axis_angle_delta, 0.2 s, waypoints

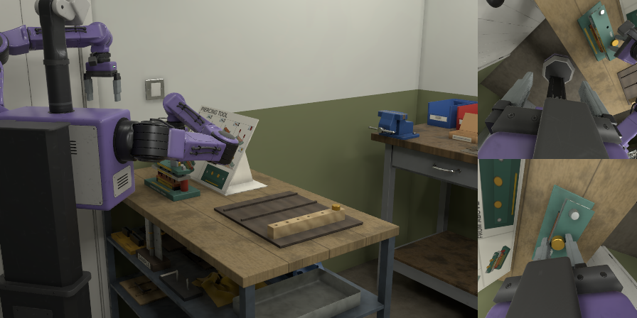R 551 -138 116, 0 0 -100, -98 19 0, 33. L 461 90 361, 0 0 -100, 0 -100 0, 94. Base. Camera -1212 -800 621, 94 23 -26, 23 -97 -1

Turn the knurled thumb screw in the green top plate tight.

right position: -0.1 0.0 0.0; rotation: 0.00 0.00 -1.00 25.0; gripper: 0.0
base: 0.0 0.0 0.0
